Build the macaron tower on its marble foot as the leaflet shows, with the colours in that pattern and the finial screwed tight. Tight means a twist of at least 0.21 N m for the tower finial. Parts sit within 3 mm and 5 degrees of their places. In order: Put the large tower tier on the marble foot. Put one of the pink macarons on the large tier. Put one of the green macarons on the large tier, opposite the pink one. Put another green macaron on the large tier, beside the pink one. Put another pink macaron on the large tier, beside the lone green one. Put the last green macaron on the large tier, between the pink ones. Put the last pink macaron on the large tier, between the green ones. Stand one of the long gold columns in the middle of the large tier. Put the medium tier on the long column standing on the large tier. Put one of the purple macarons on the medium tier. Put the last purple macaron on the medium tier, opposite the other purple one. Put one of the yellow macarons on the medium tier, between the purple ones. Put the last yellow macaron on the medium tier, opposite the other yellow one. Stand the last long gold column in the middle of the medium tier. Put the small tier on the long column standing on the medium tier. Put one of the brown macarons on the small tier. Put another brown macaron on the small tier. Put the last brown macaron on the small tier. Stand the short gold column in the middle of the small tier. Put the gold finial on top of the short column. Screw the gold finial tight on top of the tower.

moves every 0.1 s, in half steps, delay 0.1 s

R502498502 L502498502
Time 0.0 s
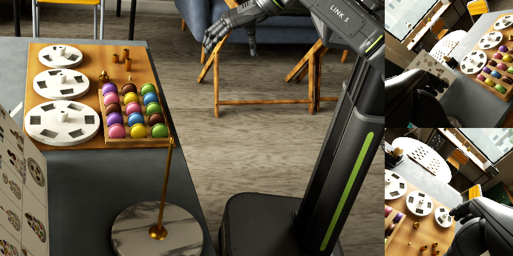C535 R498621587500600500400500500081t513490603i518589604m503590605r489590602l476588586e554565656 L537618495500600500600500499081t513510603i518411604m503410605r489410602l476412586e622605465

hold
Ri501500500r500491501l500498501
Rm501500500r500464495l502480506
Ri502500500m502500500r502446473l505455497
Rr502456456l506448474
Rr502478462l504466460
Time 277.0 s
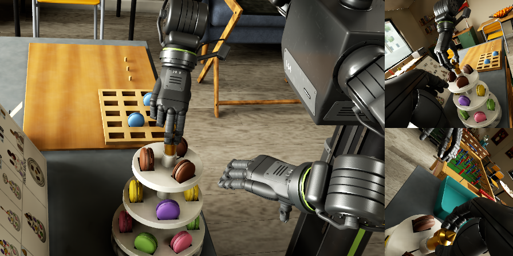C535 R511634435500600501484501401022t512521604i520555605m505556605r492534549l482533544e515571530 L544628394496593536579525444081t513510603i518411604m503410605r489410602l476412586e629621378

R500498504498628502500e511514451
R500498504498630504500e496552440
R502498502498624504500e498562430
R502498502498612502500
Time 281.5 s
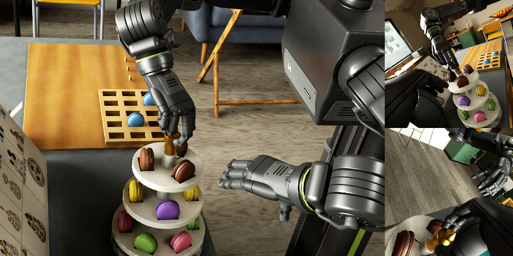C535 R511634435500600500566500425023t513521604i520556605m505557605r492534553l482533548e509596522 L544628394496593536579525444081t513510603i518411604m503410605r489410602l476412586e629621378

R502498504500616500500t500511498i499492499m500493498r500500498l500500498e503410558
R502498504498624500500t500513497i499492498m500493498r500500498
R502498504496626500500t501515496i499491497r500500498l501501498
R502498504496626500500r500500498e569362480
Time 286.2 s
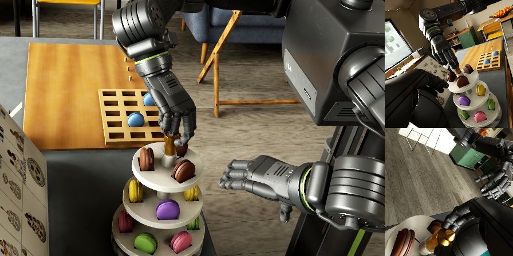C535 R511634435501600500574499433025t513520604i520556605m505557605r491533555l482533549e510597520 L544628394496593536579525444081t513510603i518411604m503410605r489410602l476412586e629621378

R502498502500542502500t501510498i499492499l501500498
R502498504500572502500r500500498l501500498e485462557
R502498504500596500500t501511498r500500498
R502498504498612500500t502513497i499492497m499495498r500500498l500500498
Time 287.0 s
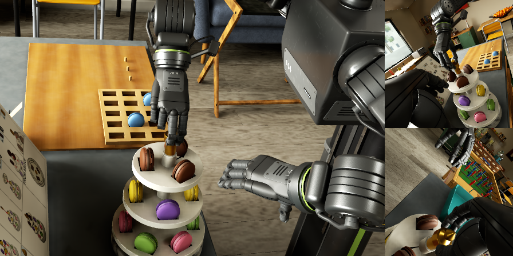C535 R510634435499600501504501400022t512521604i520556606m505556604r492533550l482533545e510579532 L544628394496593536579525444081t513510603i518411604m503410605r489410602l476412586e629621378

R504498504498622500500e551438455
R502498504498622500500e527490451
R502498502498622502500e509526442
R502498502498618504500e500552436
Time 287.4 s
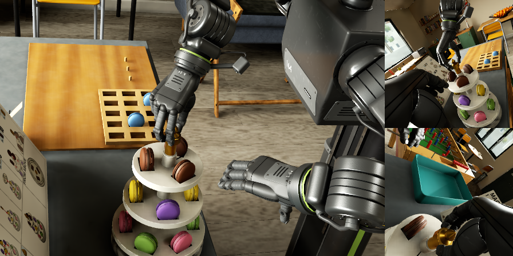C535 R510634435501600501441502419022t511522604i520556606m505556605r492534548l482534543e519566526 L544628394496593536579525444081t513510603i518411604m503410605r489410602l476412586e629621378

R504498502498608504500e504552432
R504498502500586502500
R504498502500552502500
Rt505514496r500501499l500501499
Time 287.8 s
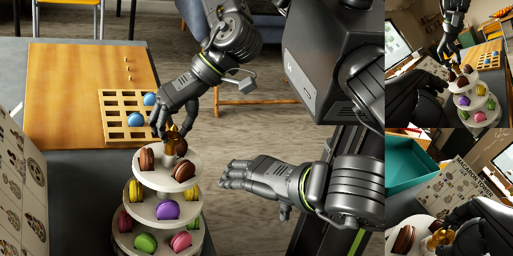C535 R510634435500600499406500467022t511521604i520556606m505556604r492534548l482534543e520572517 L544628394496593536579525444081t513510603i518411604m503410605r489410602l476412586e629621378

hold
Rt505511497i499491497m500496499
R504498502500502500500t505513497i498490497r500501499
Rt504509498i499492498m500497500
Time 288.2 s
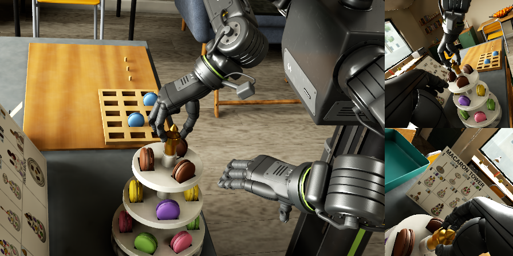C535 R510634435500600500403500477022t512521604i520556606m505556605r492535547l482535542e521573515 L544628394496593536579525444081t513510603i518411604m503410605r489410602l476412586e629621378

Rt504510498
Rt503508498i499493498
R502498502500496500500t501503499i499497499m500499499
R502498502500486500500t500499500i499500500m500500499
R504500502500464500500t500499500i500501500m500501500e476518527
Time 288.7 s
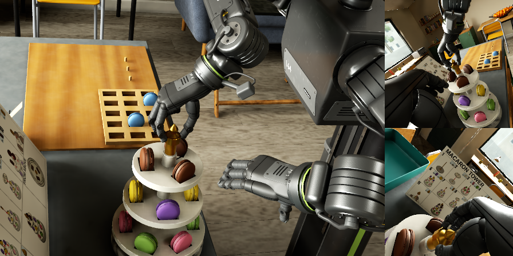C535 R510634435500600500403500477023t512520604i520557606m504556605r492536547l482535542e521573514 L544628394496593536579525444081t513510603i518411604m503410605r489410602l476412586e629621378

R504498502500438500500t500498500i500502500m500502500e459534546
R504500502500406500500t500498500i500502500m500503500e440562569
R502500504500380500500t500496500i500506500m500505500r500499501l500500501
R500500504500366500500t501497500i500505499m501505499r500499503l500499503
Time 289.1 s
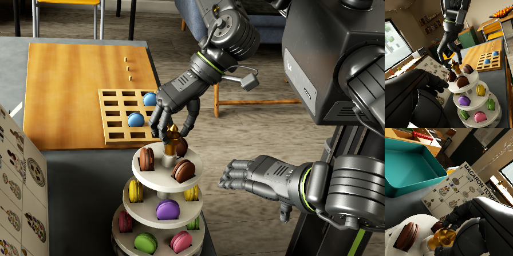C535 R511634435500600501417500444028t512518604i520559606m504560605r492536547l482535542e515577521 L544628394496593536579525444081t513510603i518411604m503410605r489410602l476412586e629621378

R498498506498358500500i500503499m501503500r500499506l500498505
R498498504498356500500r500499505l500499503
R498498502496356500500
R498498502496356498500r500500502l501499502e493580484
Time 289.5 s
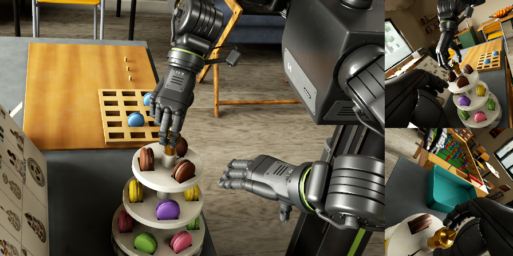C535 R511634435500600502480502402035t513516604i520563605m505563605r492534552l482533547e507589532 L544628394496593536579525444081t513510603i518411604m503410605r489410602l476412586e629621378

R500498502496358498500e505560450
R502498502496366496500r500500502l501499502e518526429
R506496500496380496500l500500502e529496420
R506496500496416498500i500499500r500500502
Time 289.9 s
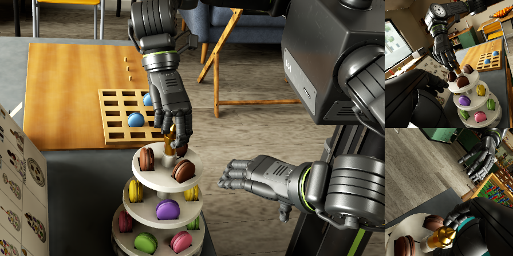C535 R510635435500600502553501415035t513516604i520563605m505563605r492534554l482532549e507599527 L544628394496593536579525444081t513510603i518411604m503410605r489410602l476412586e629621378

hold
hold
hold
hold
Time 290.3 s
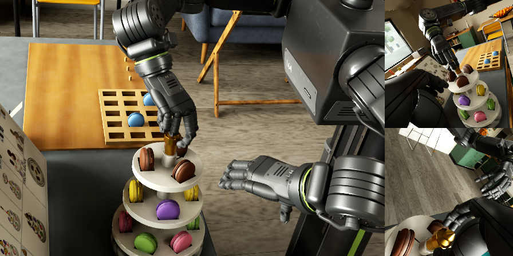C535 R511634435500600500575500433034t513516604i520562605m505563605r492534556l482533550e510597520 L544628394496593536579525444081t513510603i518411604m503410605r489410602l476412586e629621378

R502500504
Rt500504500i500496500m500495500
hold
Rt500504500i500496500m500495500
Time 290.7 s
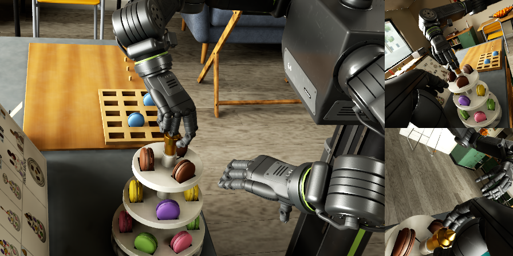C535 R511634435500600500575500434031t513517604i520560605m505561605r492534556l482533550e510597520 L544628394496593536579525444081t513510603i518411604m503410605r489410602l476412586e629621378

Rt500501500i500496500m500495500
Rt500499500i500496500m500495500
Ri500496500m500498500
Rt500502500i499500500
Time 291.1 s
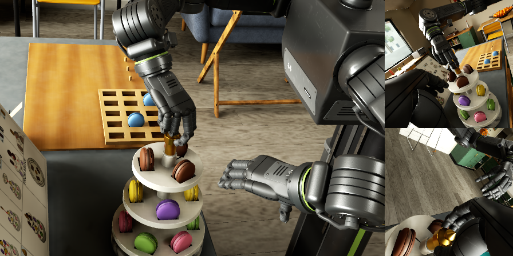C535 R511634435500600500575500433026t513518604i520556605m505556606r492534556l482533550e510597520 L544628394496593536579525444081t513510603i518411604m503410605r489410602l476412586e629621378

Rt501509498i499498499m500497498r500500498l500500499
Rt501515497i499495498m500494497l501500498
Rt501512498m500494498r500500497
R502498502500514500500t500509499l501500498e499480510
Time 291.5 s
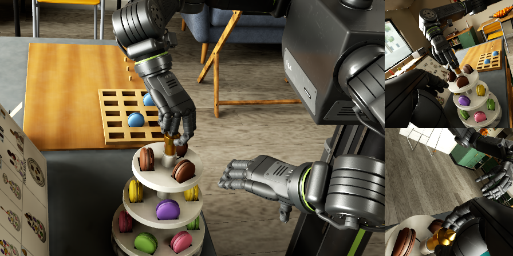C535 R511634435500600500575500433023t513520604i520556605m505556605r492534554l482533549e510597520 L544628394496593536579525444081t513510603i518411604m503410605r489410602l476412586e629621378

R502498502500542500500r500500498l500500498
R502498502500574500500t500509498r500500498l500500498
R500498504500600500500r500500498l500500498e490434566
R500498504498616500500t501511497r500500498
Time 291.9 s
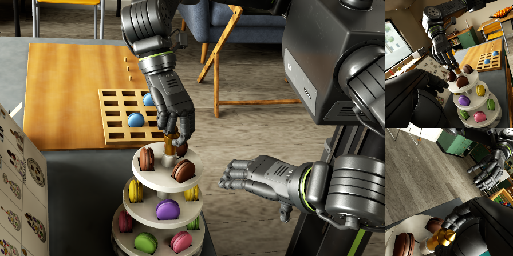C535 R511634435500600501556501417023t512520604i520555605m506556605r492534552l483533546e509594524 L544628394496593536579525444081t513510603i518411604m503410605r489410602l476412586e629621378

R502498502498624500500t501513497i499495499m499494498r499500498l500501498e532368534
R502498504496628500500t501514497i499494499m499493498r499500498e560350502
R502498504496630500500r500500498e571368478
R502498504498630500500i499493498m500492497r500501498l500501499e558416465
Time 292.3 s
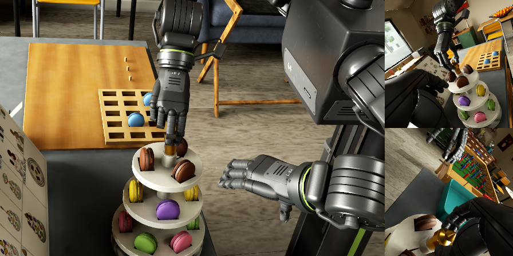C535 R511634435500600501491501400023t512520604i520555605m505556605r491534549l482534544e512576531 L544628394496593536579525444081t513510603i518411604m503410605r489410602l476412586e629621378

R502498504498630500500e533472456
R500498502498630502500e509520448
R500498502496632504500e496556436
R502498504498626504500e500564428
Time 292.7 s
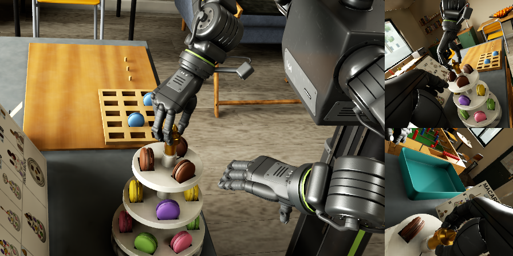C535 R511635435501600501429501430022t512521604i520555605m505556605r492535548l482534543e519566525 L544628394496593536579525444081t513510603i518411604m503410605r489410602l476412586e629621378

R502496504498614502500e521538421
R502498504500588502500e534508434
R502496504500554502500
Rt502512497i499495499m499493498r500501499l500501499
